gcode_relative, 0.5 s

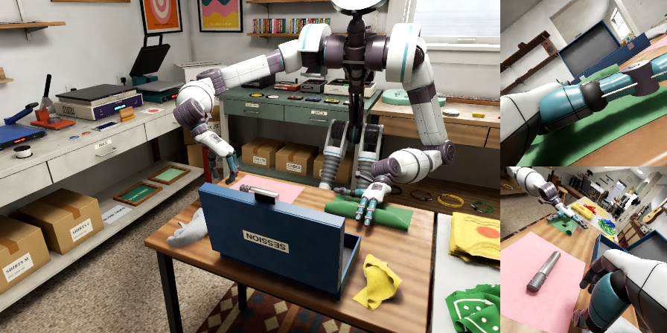R 732 -299 918, 0 0 -100, 11 99 0, 44, tips 21 26 153, 30 90 155, 6 90 154. L 599 191 759, 50 0 -87, -87 1 -50, 119, tips 154 -2 40, 36 -178 119, 6 -186 129. Base. Camera 1655 294 1456, -80 -42 -42, -45 89 -2

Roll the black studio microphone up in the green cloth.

T1 G91 G1 X0.0 Y0.0 Z0.0 A0.0 B0.0 C0.0 S44.3
T2 G91 G1 X-18.3 Y-0.1 Z-0.7 A0.0 B0.0 C0.0 S118.8
T2 M100 (index) 2.5 4.5 5.6
